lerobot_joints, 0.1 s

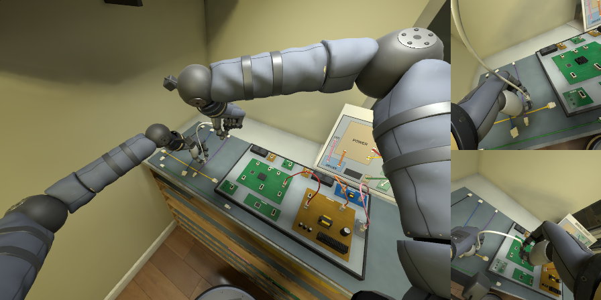R joints 112 15 -103 100 79 -101 122, 528 -50 290, 1 -1 -100, 75 -66 1, 1, tips 15 36 125, 16 59 127, 6 44 65, -10 42 58, -21 41 52. L joints 58 30 -64 88 66 -56 21, 586 27 111, -16 -25 -95, -83 56 -1, 1, tips 15 -36 124, 16 -59 125, 7 -45 64, -10 -41 57, -22 -40 52. Torso joints 792. Base. Camera 131 -9 625, 70 -8 -71, -11 -99 0
{"right_j1.pos": 112.2, "right_j2.pos": 14.9, "right_j3.pos": -102.8, "right_j4.pos": 100.2, "right_j5.pos": 78.5, "right_j6.pos": -100.6, "right_j7.pos": 121.9, "right_grip.pos": 1, "right_thumb_x.pos": 15.0, "right_thumb_y.pos": 35.8, "right_thumb_z.pos": 124.5, "right_index_x.pos": 16.0, "right_index_y.pos": 59.2, "right_index_z.pos": 126.7, "right_middle_x.pos": 6.4, "right_middle_y.pos": 44.2, "right_middle_z.pos": 64.9, "right_ring_x.pos": -9.8, "right_ring_y.pos": 41.8, "right_ring_z.pos": 57.9, "right_little_x.pos": -21.3, "right_little_y.pos": 40.6, "right_little_z.pos": 52.4, "left_j1.pos": 58.3, "left_j2.pos": 29.7, "left_j3.pos": -64.3, "left_j4.pos": 87.8, "left_j5.pos": 66.4, "left_j6.pos": -56.0, "left_j7.pos": 20.9, "left_grip.pos": 1, "left_thumb_x.pos": 15.1, "left_thumb_y.pos": -35.6, "left_thumb_z.pos": 124.2, "left_index_x.pos": 16.2, "left_index_y.pos": -58.6, "left_index_z.pos": 125.0, "left_middle_x.pos": 6.6, "left_middle_y.pos": -44.6, "left_middle_z.pos": 63.8, "left_ring_x.pos": -9.7, "left_ring_y.pos": -41.0, "left_ring_z.pos": 57.0, "left_little_x.pos": -21.5, "left_little_y.pos": -40.3, "left_little_z.pos": 51.6, "t1.pos": 792.3, "forward.pos": 0.0, "left.pos": 0.0, "turn_left.pos": 0.0}

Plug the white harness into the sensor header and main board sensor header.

{"right_j1.pos": 112.2, "right_j2.pos": 14.9, "right_j3.pos": -102.8, "right_j4.pos": 100.2, "right_j5.pos": 78.5, "right_j6.pos": -100.6, "right_j7.pos": 121.9, "right_grip.pos": 0, "right_thumb_x.pos": 16.0, "right_thumb_y.pos": 44.1, "right_thumb_z.pos": 122.4, "right_index_x.pos": 17.4, "right_index_y.pos": 49.2, "right_index_z.pos": 123.9, "right_middle_x.pos": 6.4, "right_middle_y.pos": 44.2, "right_middle_z.pos": 64.9, "right_ring_x.pos": -9.8, "right_ring_y.pos": 42.2, "right_ring_z.pos": 58.2, "right_little_x.pos": -20.9, "right_little_y.pos": 40.5, "right_little_z.pos": 52.6, "left_j1.pos": 58.5, "left_j2.pos": 29.7, "left_j3.pos": -64.2, "left_j4.pos": 87.7, "left_j5.pos": 66.6, "left_j6.pos": -56.2, "left_j7.pos": 21.0, "left_grip.pos": 0, "left_thumb_x.pos": 16.1, "left_thumb_y.pos": -46.8, "left_thumb_z.pos": 120.6, "left_index_x.pos": 17.7, "left_index_y.pos": -48.5, "left_index_z.pos": 121.4, "left_middle_x.pos": 6.6, "left_middle_y.pos": -45.3, "left_middle_z.pos": 63.1, "left_ring_x.pos": -9.8, "left_ring_y.pos": -40.8, "left_ring_z.pos": 57.4, "left_little_x.pos": -21.1, "left_little_y.pos": -40.2, "left_little_z.pos": 51.5, "t1.pos": 792.2, "forward.pos": 0.0, "left.pos": 0.0, "turn_left.pos": 0.0}
